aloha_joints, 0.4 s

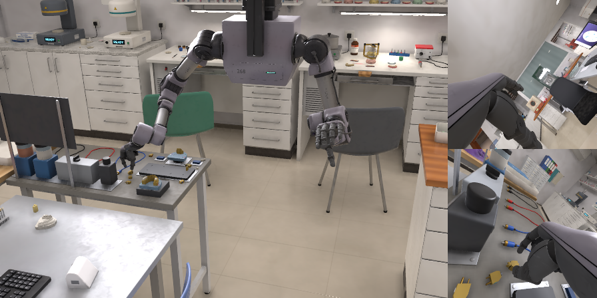R joints -37 42 104 5 -91 134, 165 -583 39, -2 -5 -100, -45 -89 5, 14, tips 15 26 124, 22 67 125, 5 43 74, -11 40 66, -27 38 59. L joints 0 18 125 0 -35 0, 559 337 376, 80 19 -57, -60 25 -76, 96, tips 15 12 123, 26 -105 124, 5 -106 125, -16 -106 122, -40 -102 103. Torso joints 719. Base. Camera 1846 452 958, -87 -30 -40, -31 95 -3
[0.000, 0.312, 2.183, 0.001, -0.613, -0.006, 1.00, 0.015, 0.012, 0.123, 0.026, -0.105, 0.124, 0.005, -0.106, 0.125, -0.016, -0.106, 0.122, -0.040, -0.102, 0.103, -0.642, 0.736, 1.819, 0.096, -1.582, 2.345, 0.14, 0.015, 0.026, 0.124, 0.022, 0.067, 0.125, 0.005, 0.043, 0.074, -0.011, 0.040, 0.066, -0.027, 0.038, 0.059, 0.719, 0.000, 0.000, 0.000]

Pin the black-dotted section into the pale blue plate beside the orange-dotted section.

[0.001, 0.311, 2.182, 0.000, -0.613, -0.007, 1.00, 0.015, 0.012, 0.123, 0.026, -0.105, 0.124, 0.005, -0.106, 0.125, -0.016, -0.106, 0.122, -0.040, -0.102, 0.103, -0.743, 0.785, 1.840, 0.092, -1.414, 2.275, 0.14, 0.015, 0.026, 0.124, 0.022, 0.066, 0.126, 0.005, 0.043, 0.074, -0.011, 0.040, 0.066, -0.027, 0.038, 0.059, 0.718, 0.000, 0.000, 0.000]
